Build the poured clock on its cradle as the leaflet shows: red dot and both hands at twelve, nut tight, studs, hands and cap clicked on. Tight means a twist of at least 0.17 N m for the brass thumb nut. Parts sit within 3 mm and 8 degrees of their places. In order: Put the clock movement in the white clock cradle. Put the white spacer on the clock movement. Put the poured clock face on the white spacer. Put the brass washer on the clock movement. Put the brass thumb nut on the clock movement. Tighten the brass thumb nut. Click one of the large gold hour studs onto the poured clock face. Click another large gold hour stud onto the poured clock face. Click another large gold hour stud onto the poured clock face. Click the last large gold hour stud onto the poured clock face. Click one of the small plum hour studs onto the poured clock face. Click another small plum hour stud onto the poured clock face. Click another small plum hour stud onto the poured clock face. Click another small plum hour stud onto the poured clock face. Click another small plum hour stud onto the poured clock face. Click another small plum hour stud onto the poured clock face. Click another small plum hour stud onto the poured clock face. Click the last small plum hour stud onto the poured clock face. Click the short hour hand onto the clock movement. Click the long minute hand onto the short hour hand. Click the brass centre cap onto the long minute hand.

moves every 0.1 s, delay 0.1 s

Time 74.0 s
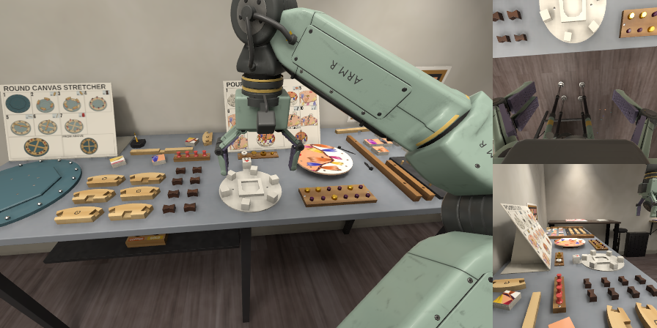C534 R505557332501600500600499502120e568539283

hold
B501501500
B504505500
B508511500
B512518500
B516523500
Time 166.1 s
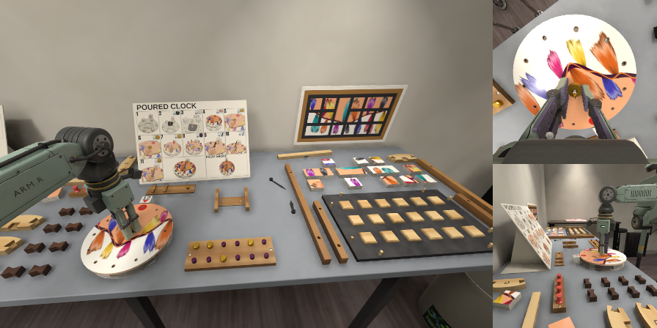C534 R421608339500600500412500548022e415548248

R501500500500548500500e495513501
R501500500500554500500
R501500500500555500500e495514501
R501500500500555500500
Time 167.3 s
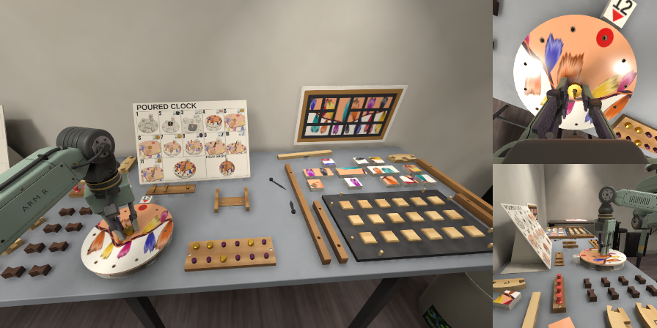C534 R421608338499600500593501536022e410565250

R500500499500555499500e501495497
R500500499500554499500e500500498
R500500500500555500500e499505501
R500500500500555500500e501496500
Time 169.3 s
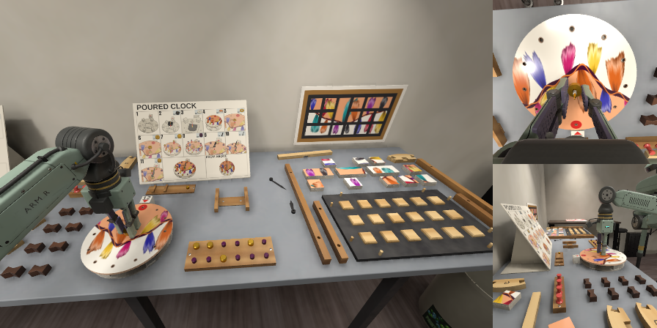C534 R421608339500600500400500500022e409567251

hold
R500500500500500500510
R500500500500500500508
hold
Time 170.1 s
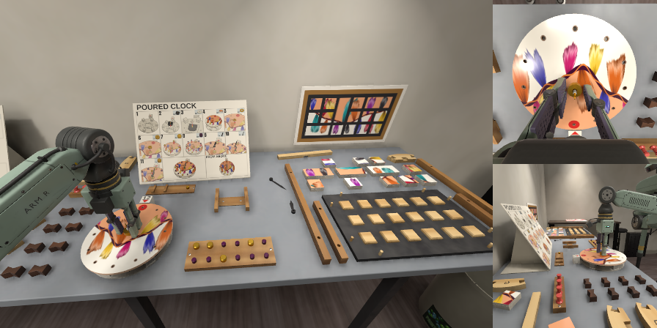C534 R421608338499600500402499480030e409566251

R500500499500442500500e502488497
R500500499500441500500
R499499499500441500500e503486496
R500500500501442500500
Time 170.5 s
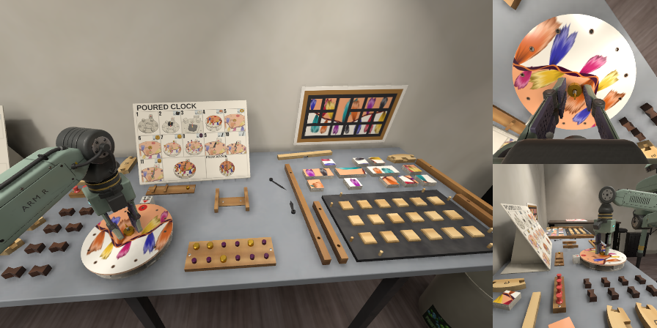C534 R421608338500600500450500414030e410562250

R500500500500443500500e504485497
R501500499500443500500
R500500499500441500500e505483497
R500500500500441500500
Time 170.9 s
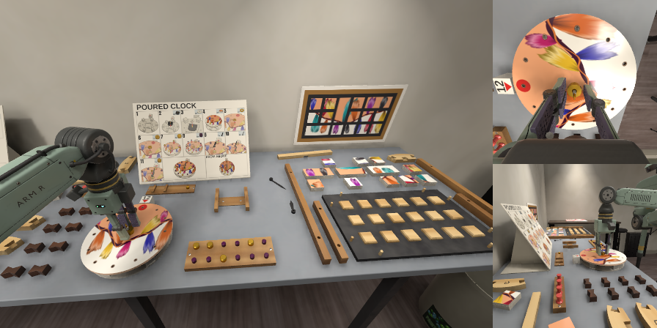C534 R421608338500600500529500404030e412556248

R500500500500441500500e505484498
R501500500500441500500e502494499
R501500500500442500500
R501500500500442500500
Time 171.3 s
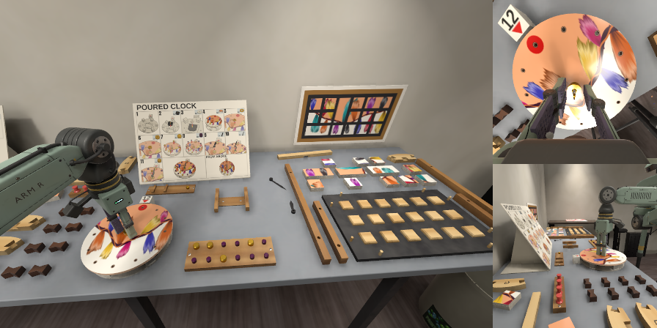C534 R421608338500600500591500458030e413552248

R500499500500442500500e499502500
R500500500500442500500
R500500501500442500500e498505501
R500500501500443500500
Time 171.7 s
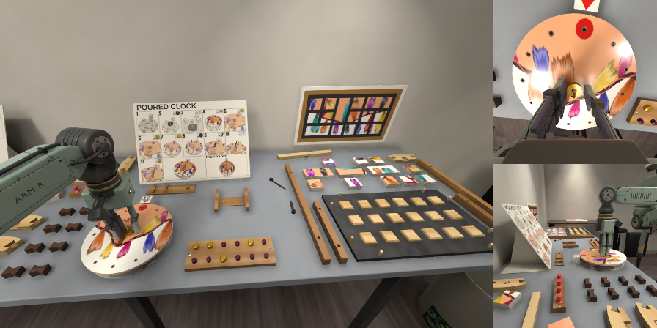C534 R421608338500600500592500539030e413552248

R501500501500442500500
R500500500500442500500e499503500
R500500500500441500500
R500501500500442500500e500500500
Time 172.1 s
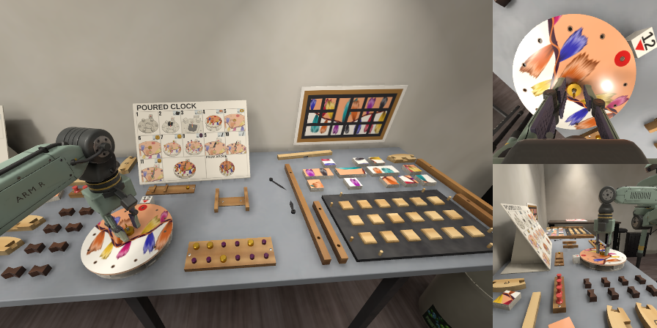C534 R421608338500600500532500595030e413553248

R500500501500443501500e500500501
R500499501500442500500
R499500500500442500500e500501500
R499500500500442500500
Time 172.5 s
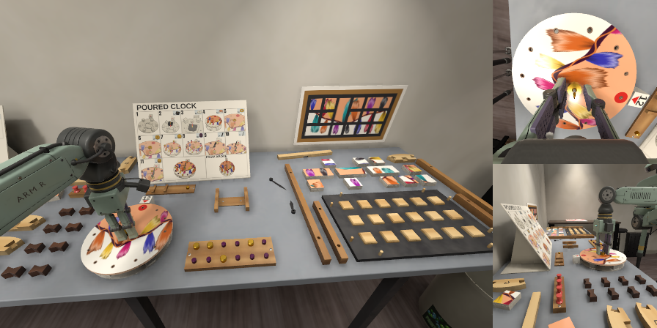C534 R421608339500600500453500588030e413552249

R499500500500442500500
R499499500500454500500
R500500500500476500500
hold
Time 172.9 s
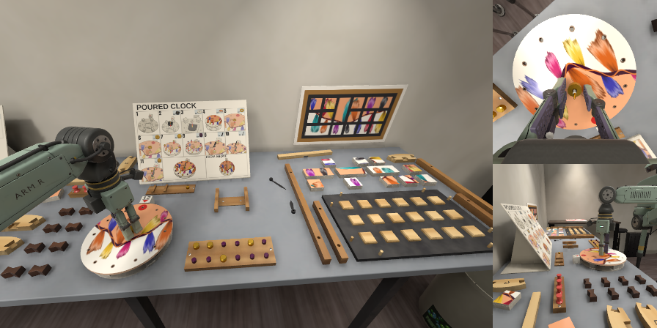C534 R421608339500600500410500544030e414549249

hold
R500500500500500500470
hold
hold
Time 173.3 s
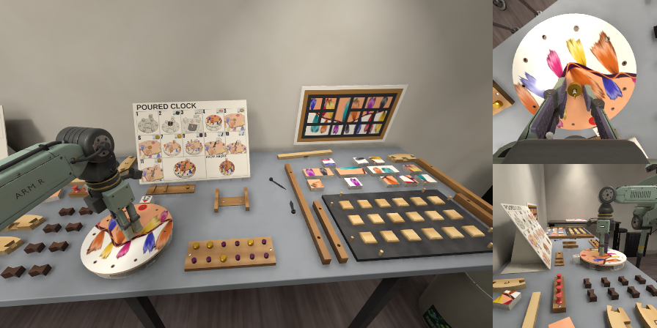C534 R421608339500600500410500543024e414549249

hold
hold
hold
hold
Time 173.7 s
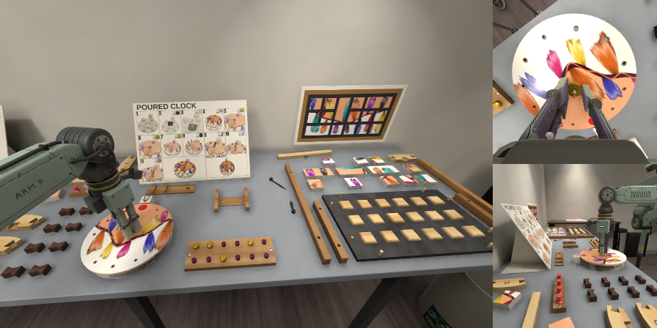C534 R421608339500600500410500543023e414549249

hold
R500500500500512500500
R500500500500533500500
R501500500500548500500e495514501
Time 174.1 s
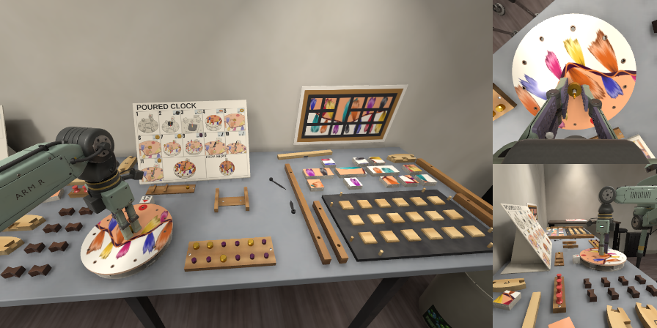C534 R421608339500600500420500560023e413552249

R501500500500554500500
R501500500500555500500e496512501
R501500500500554500500
R501500500500554500500
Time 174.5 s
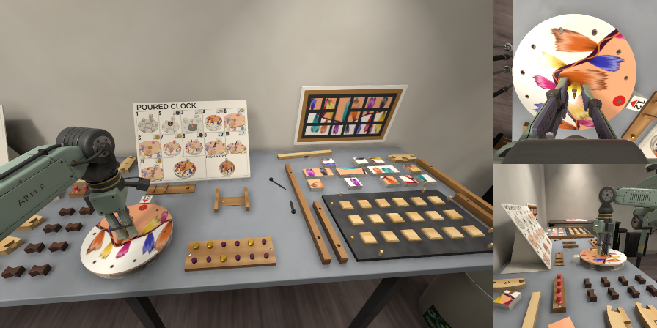C534 R421608338500600500486500599023e411557249

R500500500500554499500e497512503
R500500500500555499500
R500500500500555500500
R501500500500555500500e497513501
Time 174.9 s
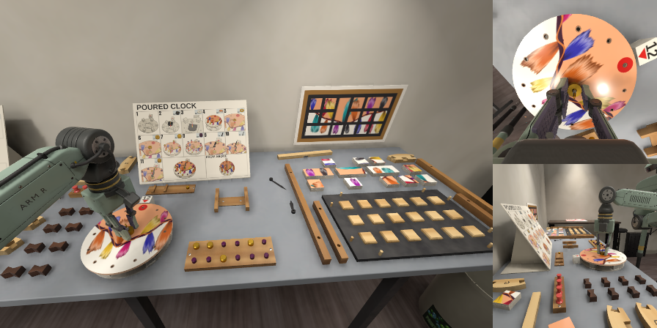C534 R421608338500600500560500580022e410563250

R500500500500553500500e499505502
R500500499500554500500e501494498
R500500499500554500500e501495498
R500500499500555500500
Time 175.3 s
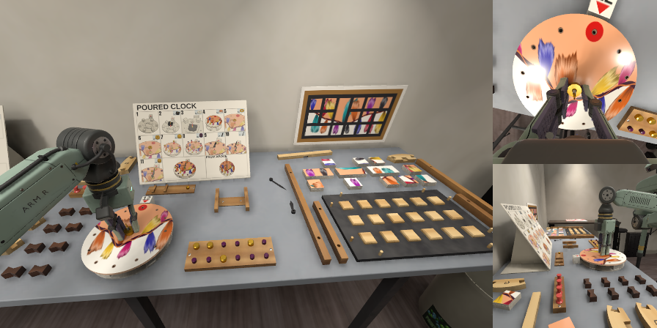C534 R421608338500600500599500516022e410563250

R500500500500554500500e500502501
R500500500500554500500e501495499
R499500500500555500500e500498498
R500500500500554500500
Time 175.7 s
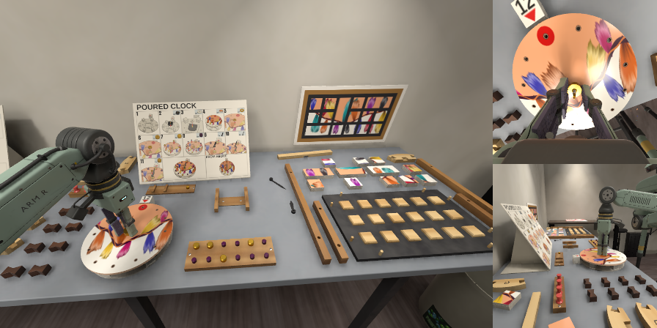C534 R421608338500600500581500442022e410564250

R500500500500554500500e500501501
R500500500500554500500e502492500
R500500500500555500500e501496500
R500500501500554500500
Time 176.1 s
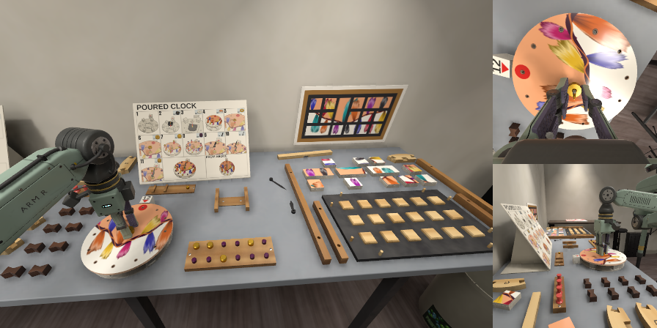C534 R421608338500600500517500401022e410563250

R500500501500554500500e499504501
R500500501500554499500e501494500
R500500500500554500500e501496500
R500500500500554500500
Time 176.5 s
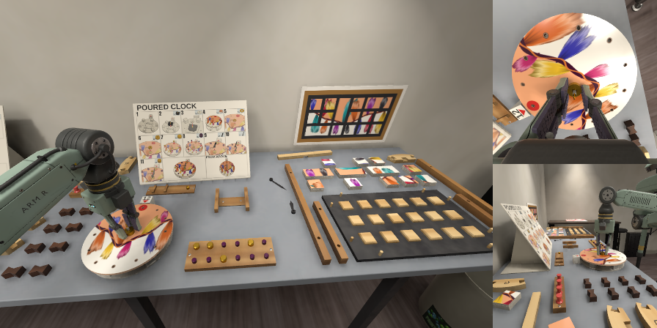C534 R420608338500600500443500418022e410564250

R500500501500554500500e498511502
R500500501500554500500
R501500501500555500500e499507504
R501500500500542500500
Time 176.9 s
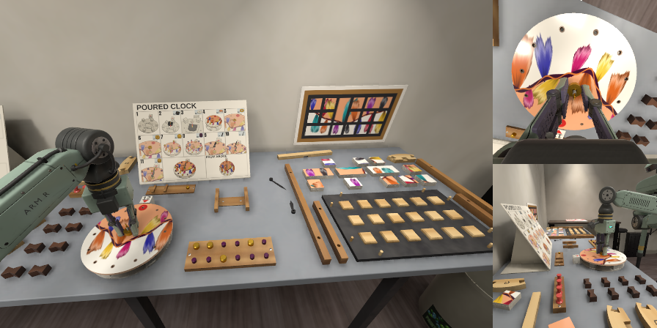C534 R421608339500600500402500482022e409568251

R501500500500522500500
hold
hold
hold
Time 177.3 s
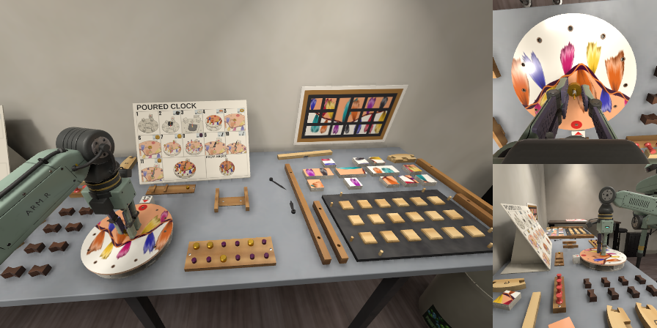C534 R421608338500600500400500501022e409569251

hold
R500500500500500500510
R500500500500500500508
hold
hold
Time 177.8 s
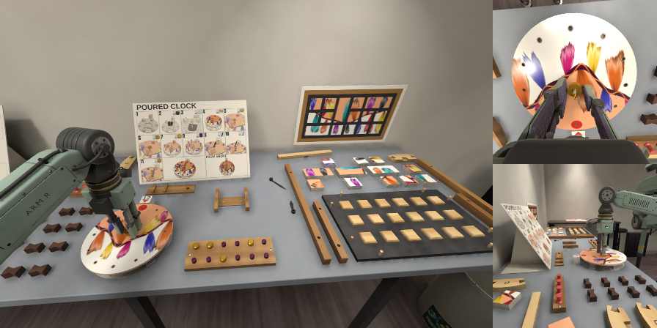C534 R421608338500600500400500501031e409569251

R500500500500496500500
R500500500500478500500e501494500
R500500500500458500500
R499500500500447500500e501492496
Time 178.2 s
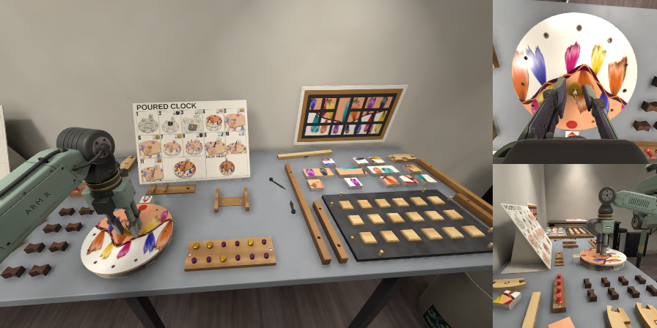C534 R421608339500600500404500471031e409567251

R499500499500445500500e502489497
R500500499500445500500
R500500499500444500500e502489496
R500500499500444500500
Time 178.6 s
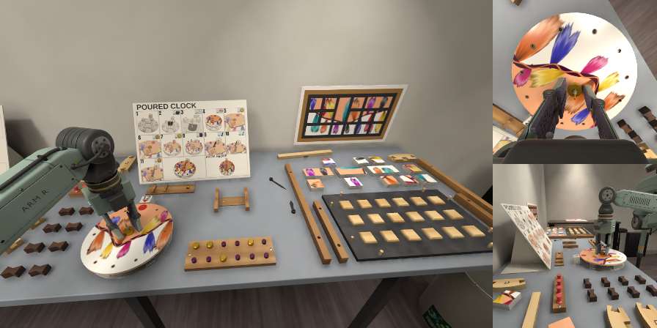C534 R421608338500600500445500416031e410564250

R500500499500445500500e503486497
R500500500500444500500
R500500500500445500500e504485498
R501500500500445500500
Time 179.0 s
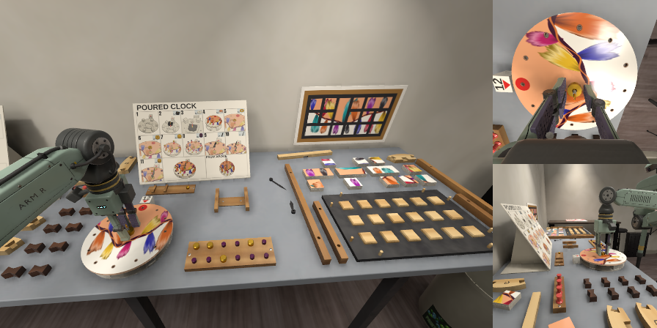C534 R421609338500600500521500402031e411559249

R501499500500445500500e505484498
R501499500500444500500
R500499500500445500500
R500500500500444500500e500499499
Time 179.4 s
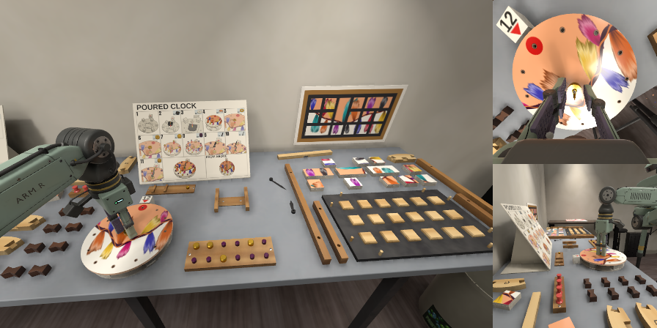C534 R421608338500600500589500455031e413552248

R500500500500444500500
R501500500500445500500e500501500
R500500500500444501500e500501500
R500500501500444501500
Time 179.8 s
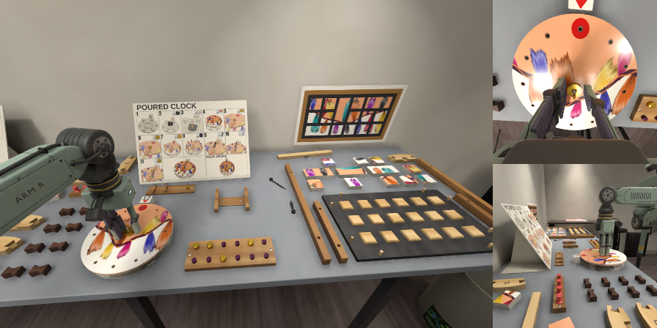C534 R421608338500600500594500533031e413552248

R500500501500445500500e499502501
R500500501500445500500
R500500501500445500500
R500500501500444500500e499502500
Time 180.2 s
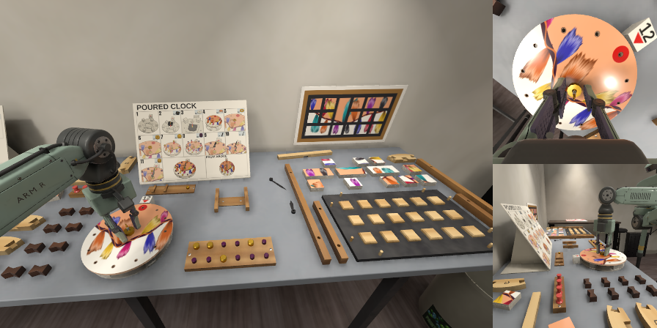C534 R421609338500600500543500590031e413551249

R500500500500444500500
R500501500500444500500e499503499
R500500500500444501500e500501499
R500500500500445500500
